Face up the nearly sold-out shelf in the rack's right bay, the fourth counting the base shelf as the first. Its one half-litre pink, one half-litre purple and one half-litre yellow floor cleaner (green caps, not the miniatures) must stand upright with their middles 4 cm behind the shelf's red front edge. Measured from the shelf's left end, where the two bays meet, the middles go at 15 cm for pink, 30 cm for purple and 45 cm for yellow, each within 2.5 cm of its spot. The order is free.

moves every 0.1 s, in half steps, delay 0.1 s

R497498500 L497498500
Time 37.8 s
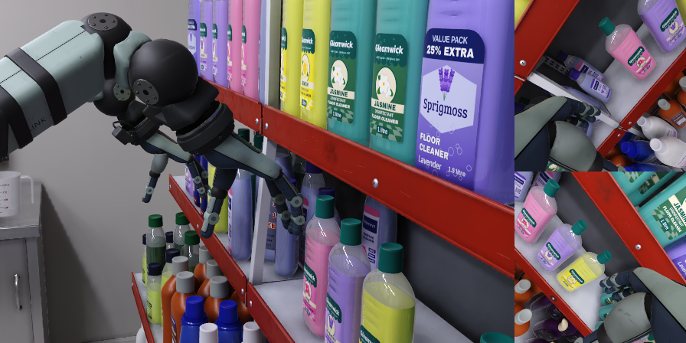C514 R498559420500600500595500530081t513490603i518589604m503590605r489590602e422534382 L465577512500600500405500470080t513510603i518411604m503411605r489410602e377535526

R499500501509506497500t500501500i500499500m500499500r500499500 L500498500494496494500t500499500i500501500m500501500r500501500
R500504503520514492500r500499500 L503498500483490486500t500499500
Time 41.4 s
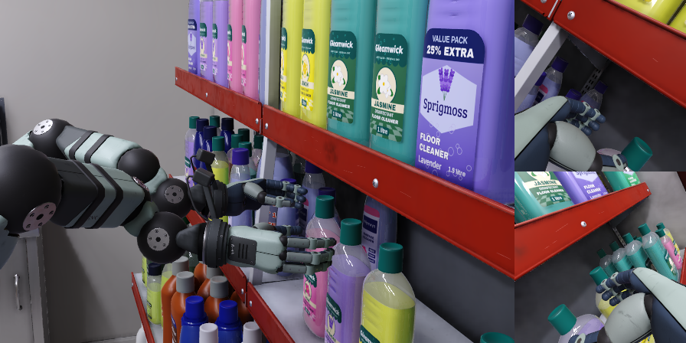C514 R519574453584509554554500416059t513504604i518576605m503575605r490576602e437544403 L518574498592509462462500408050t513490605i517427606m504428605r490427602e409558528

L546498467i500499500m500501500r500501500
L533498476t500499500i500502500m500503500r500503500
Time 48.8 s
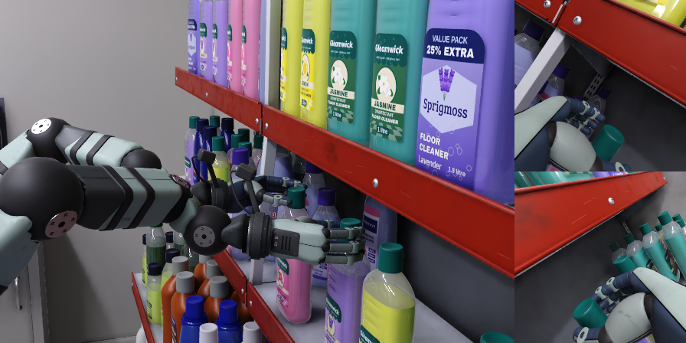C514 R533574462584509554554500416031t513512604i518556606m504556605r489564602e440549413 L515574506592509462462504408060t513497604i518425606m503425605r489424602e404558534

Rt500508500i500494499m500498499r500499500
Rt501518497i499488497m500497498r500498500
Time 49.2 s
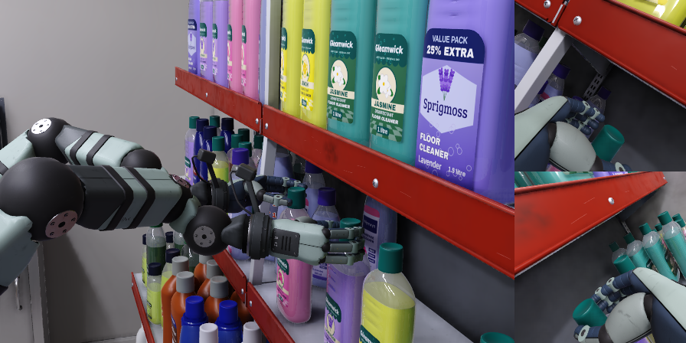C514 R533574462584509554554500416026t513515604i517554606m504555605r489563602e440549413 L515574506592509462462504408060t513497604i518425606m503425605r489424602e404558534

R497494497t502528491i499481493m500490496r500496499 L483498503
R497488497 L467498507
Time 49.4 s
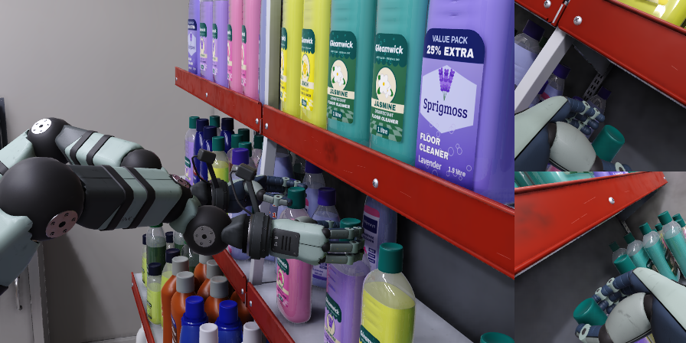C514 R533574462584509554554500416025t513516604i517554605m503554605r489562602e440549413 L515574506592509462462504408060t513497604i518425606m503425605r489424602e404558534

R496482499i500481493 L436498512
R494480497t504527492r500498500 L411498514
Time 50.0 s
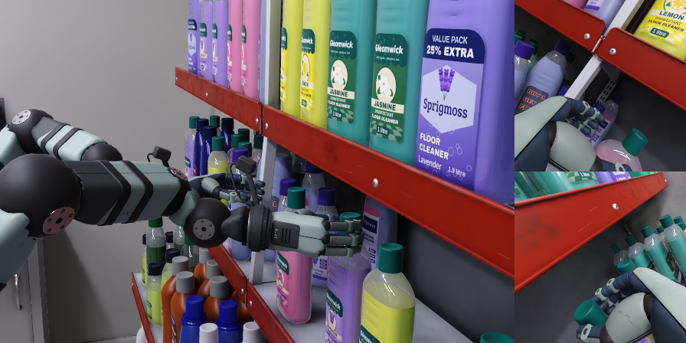C514 R533571462584509554554500416025t511516604i517553606m503554605r490559601e439548412 L494574510592508462462504408060t513497604i518425606m503425605r489424602e390555545

L484500498
L493498496
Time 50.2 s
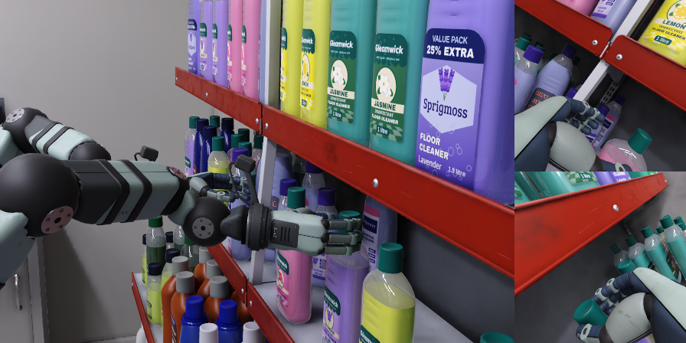C514 R533571462584509554554500416025t511516604i517553606m503554605r490559602e439548412 L491574510592509462462504408060t513497604i518425606m503425605r489424602e389555545

hold
hold
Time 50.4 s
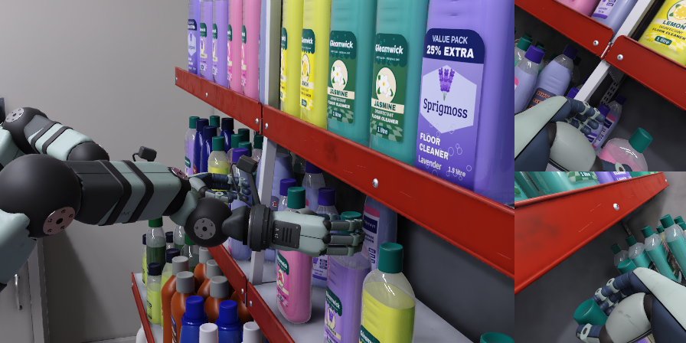C514 R533571462584509554554500416025t512516604i517553606m503554605r490558602e439548412 L491574510592509462462504408060t513497604i518425606m503425605r489424602e389555545

hold
hold
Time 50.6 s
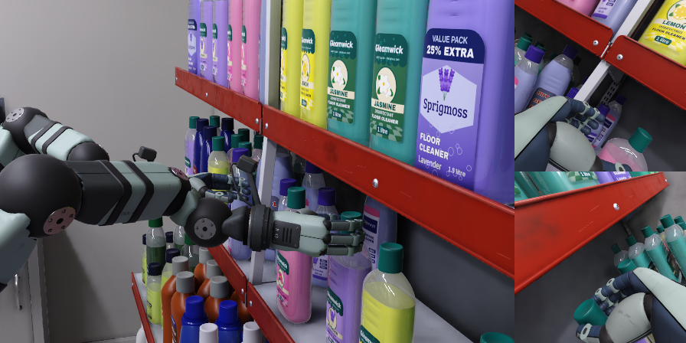C514 R533571462584509554554500416025t512516604i517553606m503554605r490558602e439548412 L491574510592509462462504408060t513497604i518425606m503425605r489424602e389555545

R496496496
R493494493 L497498494
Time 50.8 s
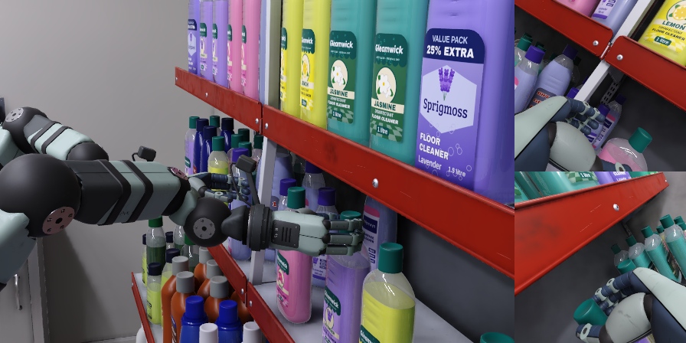C514 R533571462584509554554500416025t512516604i517553606m503554605r490558602e439548412 L491574510592509462462504408060t513497604i518425606m503425605r489424602e389555545

hold
hold
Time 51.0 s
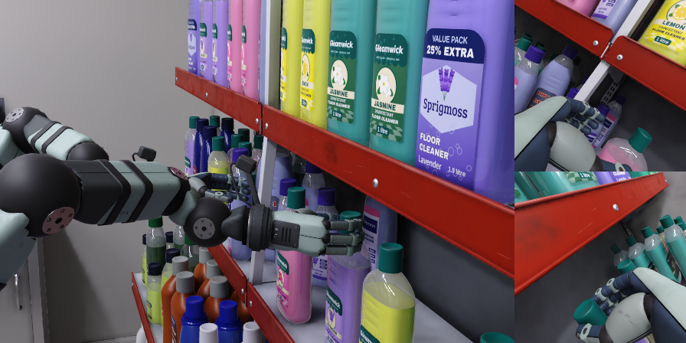C514 R533571462584509554554500416025t512516604i517553606m503554605r490558602e439548412 L491574510592509462462504408060t513497604i518425606m503425605r489424602e389555545

Rt505528491m501491497r500497499
hold
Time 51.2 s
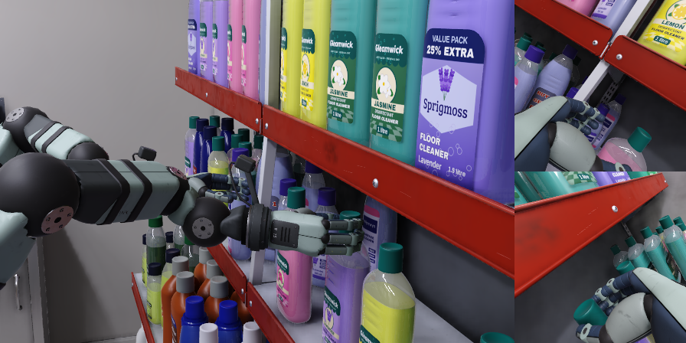C514 R533571461584509554554500416025t512516604i517553606m503554605r490558602e439548412 L491574509592509462462504408060t513497604i518425606m503425605r489424602e389554545

hold
R494496500
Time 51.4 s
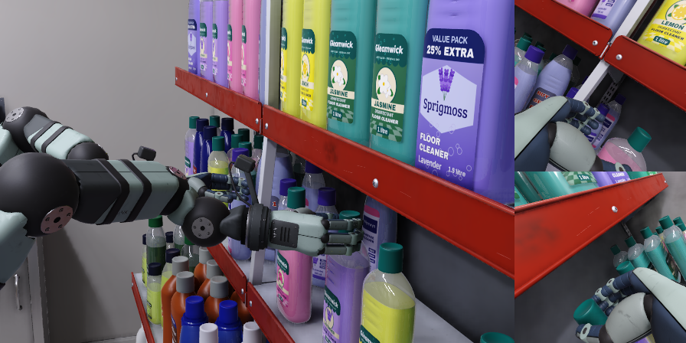C514 R532571461584509554554500416025t512516604i517553606m503554605r490558602e439548412 L491574509592509462462504408060t513497604i518425606m503425605r489424602e389554545

R493496501
R491496503
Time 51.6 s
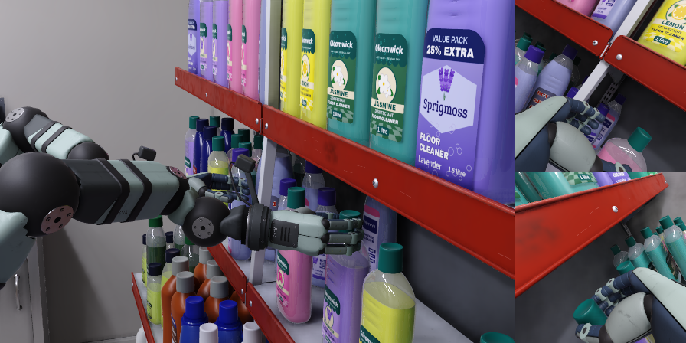C514 R533571461584509554554500416025t512516604i517553606m503554605r490558601e439548412 L491574509592509462462504408060t513497604i518425606m503425605r489424602e389554545

R489496505499500499500
R487496507
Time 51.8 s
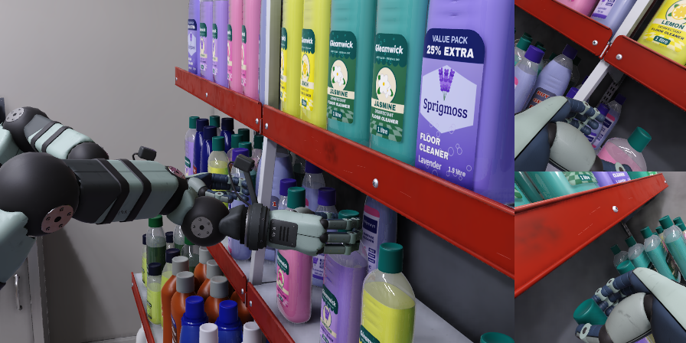C514 R532571462584509554554500416025t512516604i517553606m503554605r490558601e438548413 L491574509592509462462504408060t513497604i518425606m503425605r489424602e389554545

R484496510499500499500
R484498510499500499500
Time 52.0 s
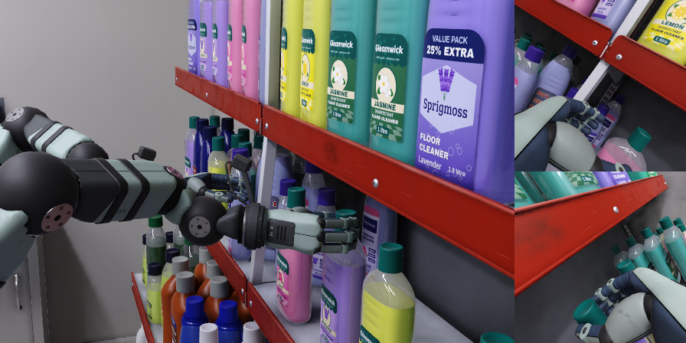C514 R531571463584509554554499416025t512516604i517553606m503554605r490558601e438548413 L491574509592509462462504408060t513497604i518425606m503425605r489424602e389554545

R483500511499500499500
R484500510499500499500
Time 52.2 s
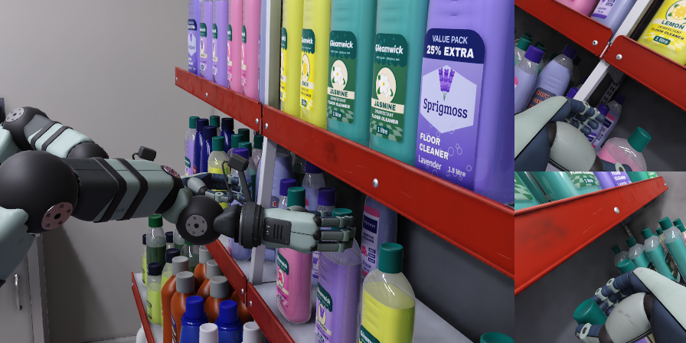C514 R530571464584509554554498416025t512516604i517553606m503554605r490558601e438548414 L491574509592509462462504408060t513497604i518425606m503425605r489424602e389554545

R486502508499500499500
R489502505499500499500
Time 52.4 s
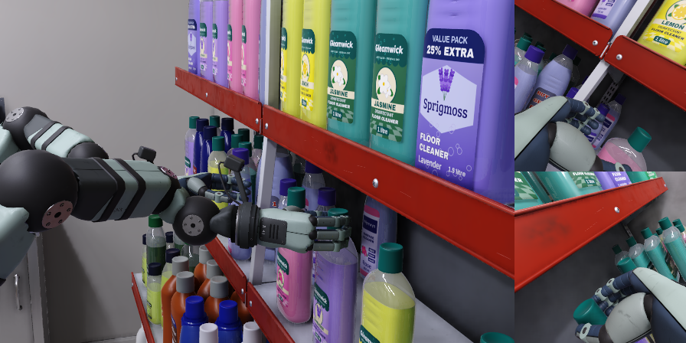C514 R529571465584509554554497416025t513516604i517553606m503554605r490558601e437548415 L491574509592509462462504408060t513497604i518425606m503425605r489424602e389554545

R491504503
R493504498
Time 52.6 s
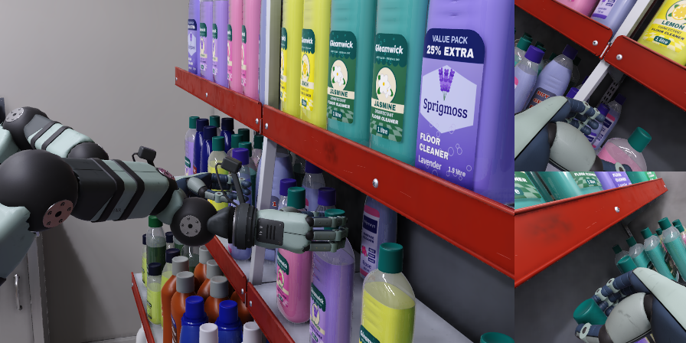C514 R528572467584509554554496416025t513516604i517553606m503554605r490558601e437548417 L491574509592509462462504408060t513497604i518425606m503425605r489424602e389554545

R494508497
hold
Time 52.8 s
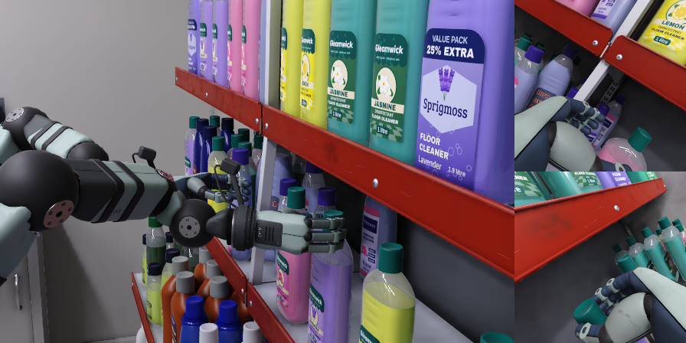C514 R527573467584509554554496416025t513516604i517553606m503554605r490558601e437548417 L491574509592509462462504408060t513497604i518425606m503425605r489424602e389554545

R497502497
hold
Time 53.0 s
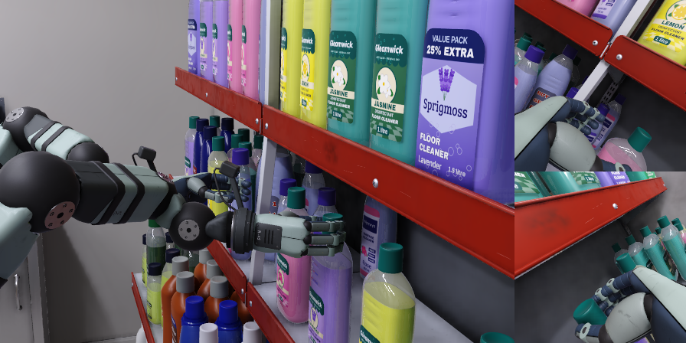C514 R527574467584509554554496416025t513516604i517553606m503554605r490558601e438549417 L491574509592509462462504408060t513497604i518425606m503425605r489424602e389554545

hold
Rm500492497
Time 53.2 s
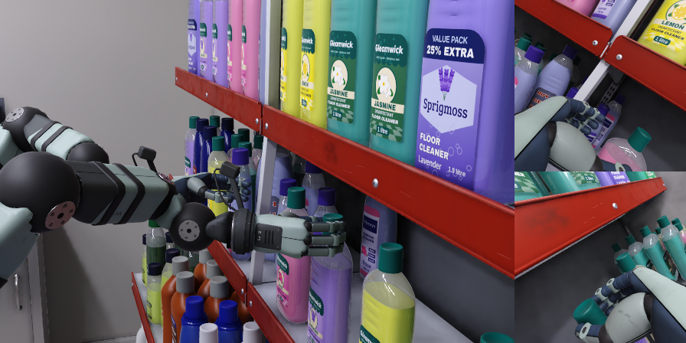C514 R527574467584509554554496416025t513516604i517554606m503554605r490558601e438549417 L491574509592509462462504408060t513497604i518425606m503425605r489424602e389554545

hold
hold
R497498497
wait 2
R497500497t502520495i500487495m501495498r500499500
Rt501506499i500496499m500498499
Rt500499500i500501500m500501500r500501500
hold
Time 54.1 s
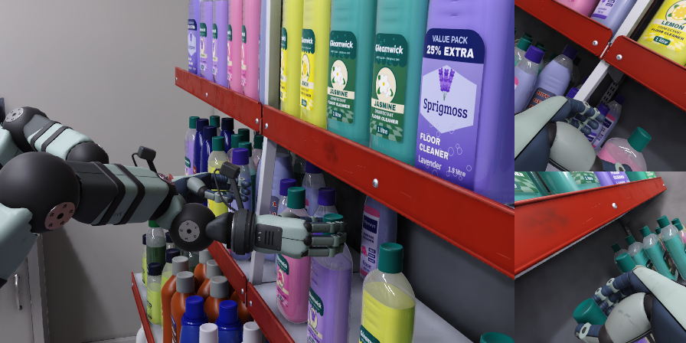C514 R527574467584509554554496416027t513515604i517554606m503554605r490558602e438549417 L491574509592509462462504408060t513497604i518425606m503425605r489424602e389554545

Ri500501500m500501500r500501500
Rt500499500m500501500r500502500
Rt500497500i500503500m500503500r500504500
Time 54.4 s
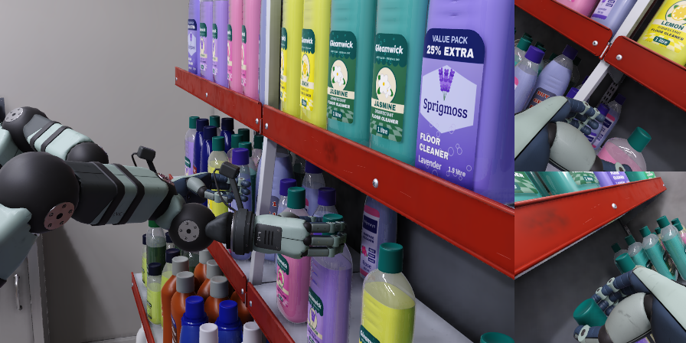C514 R527574466584509554554496416029t513514604i517556606m503556606r490559601e438549417 L491574509592509462462504408060t513497604i518425606m503425605r489424602e389554545

Rt500495499i500509499m500510499r500508500
Rt500495500i500513499m500510500r500511500
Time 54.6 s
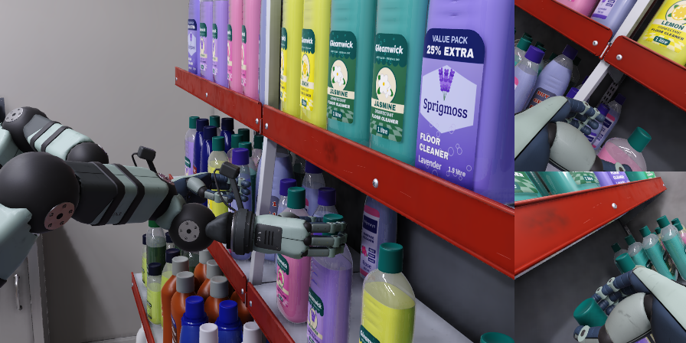C514 R527574466584509554554496416031t513513604i517557606m503557606r490560601e438549417 L491574509592509462462504408060t513497604i518425606m503425605r489424602e389554545

Rt500499500i500509499r500508500
Rt500501500i500503500r500502500
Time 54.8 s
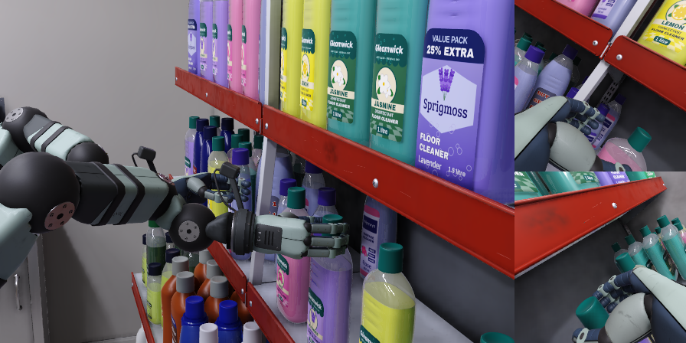C514 R527574467584509554554497416044t513509604i517566605m503565605r490568602e438549417 L491574509592509462462504408060t513497604i518425606m503425605r489424602e389554545

Rt500503500r500498501
R496498496t500499500i500501500m500503499r500500501
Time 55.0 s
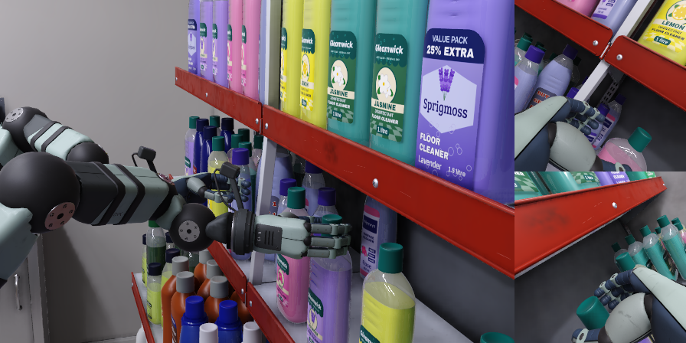C514 R527574467584509554554497416044t513511604i517567605m503567606r490569602e438549417 L491574509592509462462504408060t513497604i518425606m503425605r489424602e389554545

R487498487500494500500t500495500i500505500m500506499r500505500
R476498473500490500500t500492500i500508500m500508500r500508500
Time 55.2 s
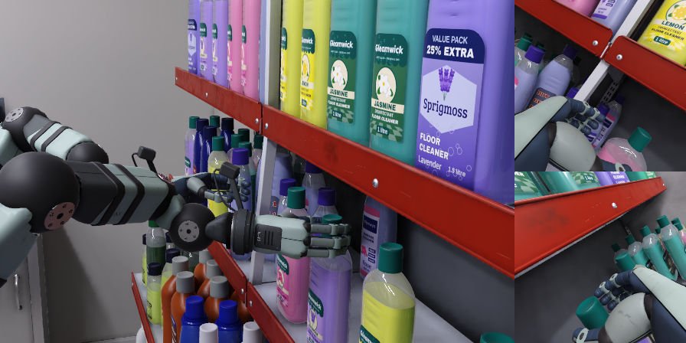C514 R527574467584509554555496416045t513510604i517568605m503568605r490569602e438549417 L491574509592509462462504408060t513497604i518425606m503425605r489424602e389554545

R467498440503488500500r500506500
R466498413501488501500
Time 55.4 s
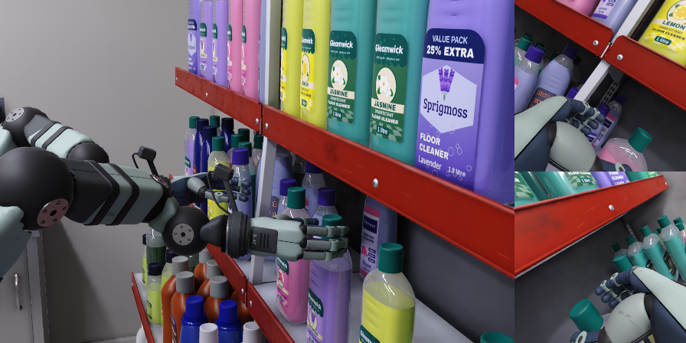C514 R523574462581509558559497419057t513504604i517574605m503574605r490575602e437545408 L491574510592509462462504408060t513497604i518425606m503425605r489424602e389554545

R485498395501488501500
R504498390501488501500
